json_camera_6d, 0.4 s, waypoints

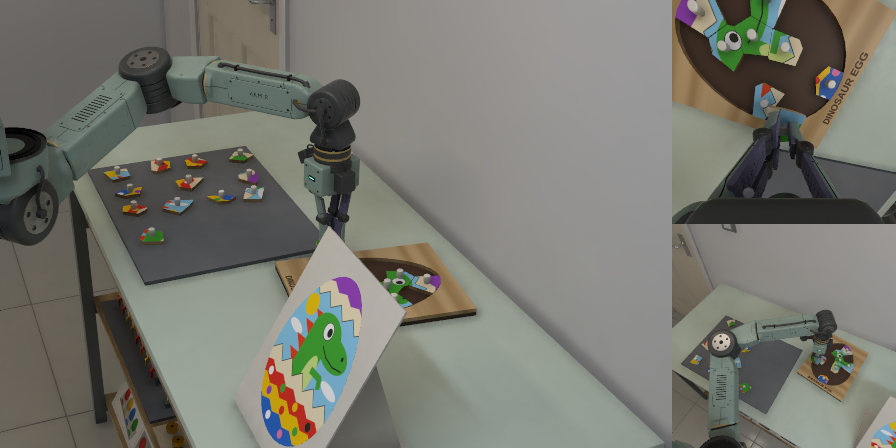R -11 18 1793, -3 88 47, -79 27 -55, 9. Base. Camera 1766, 2 -88 -47
{"arm": {"position": [-0.011, 0.018, 1.793], "rotation": [0.607, 0.391, -0.692, -0.795, 0.265, -0.546], "gripper": 0.009}, "base": [0.000, 0.000, 0.000]}

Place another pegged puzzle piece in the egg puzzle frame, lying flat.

{"arm": {"position": [0.135, 0.077, 1.728], "rotation": [0.865, 0.253, -0.433, -0.501, 0.398, -0.768], "gripper": 0.000}, "base": [0.000, 0.000, 0.000]}
